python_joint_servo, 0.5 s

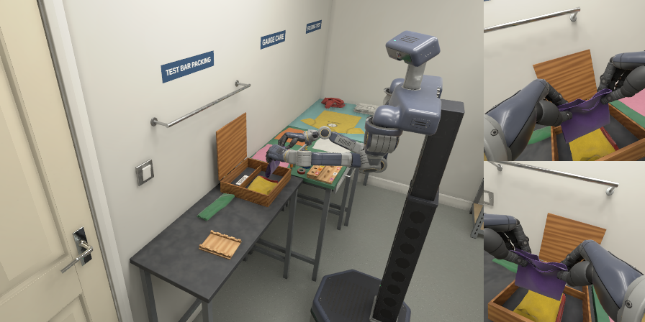R joints -12 8 2 101 21 -39 4, 561 -46 1049, 44 47 -76, 86 1 50, 0, tips 15 38 126, 22 51 126, 4 52 126, -13 47 121, -28 49 109. L joints -74 45 99 101 22 -56 -50, 561 49 1048, 45 -47 -76, -86 0 -50, 1, tips 15 -35 126, 21 -50 126, 4 -52 127, -13 -47 122, -27 -49 110. Torso joints 707. Base. Camera 0 1426 1831, 42 -77 -48, -88 -48 1
right.servo_j([-0.209, 0.137, 0.037, 1.765, 0.367, -0.684, 0.069])
right.gripper.move(0.000)
right.move_thumb(0.015, 0.038, 0.126)
right.move_index(0.022, 0.051, 0.126)
right.move_middle(0.004, 0.052, 0.126)
right.move_ring(-0.013, 0.047, 0.121)
right.move_little(-0.028, 0.049, 0.109)
left.servo_j([-1.289, 0.794, 1.722, 1.765, 0.392, -0.977, -0.873])
left.gripper.move(0.001)
left.move_thumb(0.015, -0.035, 0.126)
left.move_index(0.021, -0.050, 0.126)
left.move_middle(0.004, -0.052, 0.127)
left.move_ring(-0.013, -0.047, 0.122)
left.move_little(-0.027, -0.049, 0.110)
torso.move(0.707)
base.move(0.000, 0.000, 0.000)

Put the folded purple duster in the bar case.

right.servo_j([-0.177, 0.280, 0.034, 1.531, 0.452, -0.611, -0.034])
right.move_thumb(0.018, 0.063, 0.116)
right.move_index(0.020, 0.038, 0.121)
right.move_middle(0.005, 0.045, 0.123)
right.move_ring(-0.013, 0.048, 0.121)
left.servo_j([-1.082, 0.823, 1.602, 1.535, 0.388, -0.902, -0.939])
left.gripper.move(0.000)
left.move_thumb(0.017, -0.063, 0.115)
left.move_index(0.020, -0.037, 0.121)
left.move_middle(0.005, -0.044, 0.123)
